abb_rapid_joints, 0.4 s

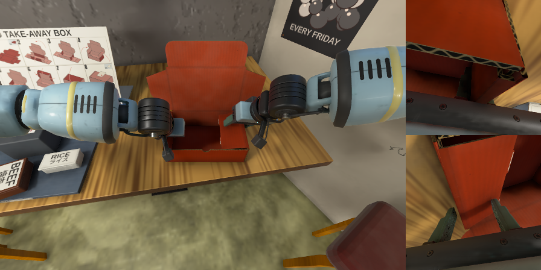R joints 144 34 -123 108 -109 40 -100, 594 -111 74, 46 30 -84, -15 95 26, 63. L joints 127 28 -109 104 -124 68 -93, 594 111 23, 51 1 -86, 0 100 1, 9. Torso joints 290. Base. Head 0 50. Camera 225 0 456, 64 0 -77, 0 -100 0
T_ROB_R: MoveAbsJ [143.9,34.0,-123.4,107.7,-108.6,39.6,-100.2], vmax, fine, tool0;
T_ROB_R: g_MoveTo 63.2;
T_ROB_L: MoveAbsJ [127.0,28.3,-109.3,104.2,-124.3,67.8,-92.9], vmax, fine, tool0;
T_ROB_L: g_MoveTo 8.8;
Set_torso [289.7];
Set_base [0.0,0.0,0.0];
Set_head [0.0,50.1];

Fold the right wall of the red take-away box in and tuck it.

T_ROB_R: MoveAbsJ [143.1,24.2,-125.8,107.8,-118.7,55.3,-83.9], vmax, fine, tool0;
T_ROB_R: g_MoveTo 49.3;
T_ROB_L: MoveAbsJ [126.3,28.2,-110.0,104.7,-127.4,67.6,-90.8], vmax, fine, tool0;
T_ROB_L: g_MoveTo 0.0;
